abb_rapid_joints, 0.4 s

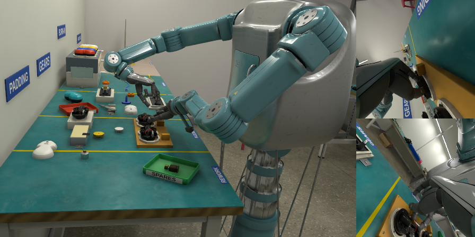R joints 76 42 -92 62 119 -114 -158, 385 -308 80, -27 29 -92, -95 6 30, 8, tips 15 39 123, 21 80 125, 7 45 63. L joints 45 -1 -91 87 -11 -35 -13, 383 -225 43, 81 -29 -52, 33 95 -2, 12, tips 15 -28 124, 16 -65 126, 7 -44 66. Torso joints 323. Base. Camera 528 940 431, -20 -93 -31, -98 18 9
T_ROB_R: MoveAbsJ [75.7,42.2,-91.6,61.6,118.8,-113.7,-157.6], vmax, fine, tool0;
T_ROB_R: g_MoveTo 8.1;
T_ROB_R: Set_thumb [14.9,39.2,123.2];
T_ROB_R: Set_index [21.0,80.0,125.3];
T_ROB_R: Set_middle [6.6,44.6,63.0];
T_ROB_L: MoveAbsJ [45.0,-1.4,-90.7,86.9,-10.9,-35.5,-13.0], vmax, fine, tool0;
T_ROB_L: g_MoveTo 12.0;
T_ROB_L: Set_thumb [14.9,-27.5,124.3];
T_ROB_L: Set_index [15.8,-64.8,125.7];
T_ROB_L: Set_middle [6.8,-44.3,66.3];
Set_torso [322.6];
Set_base [0.0,0.0,0.0];

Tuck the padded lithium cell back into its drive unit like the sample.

T_ROB_R: g_MoveTo 7.7;
T_ROB_R: Set_thumb [15.1,39.3,123.2];
T_ROB_R: Set_index [20.4,80.2,125.2];
T_ROB_R: Set_middle [6.5,44.6,63.0];
T_ROB_L: MoveAbsJ [44.8,-1.2,-90.7,86.9,-11.1,-35.3,-13.0], vmax, fine, tool0;
T_ROB_L: g_MoveTo 0.0;
T_ROB_L: Set_thumb [15.7,-29.7,124.2];
T_ROB_L: Set_index [15.8,-61.8,124.7];
T_ROB_L: Set_middle [6.8,-44.3,66.5];
Set_base [0.1,0.0,0.0];
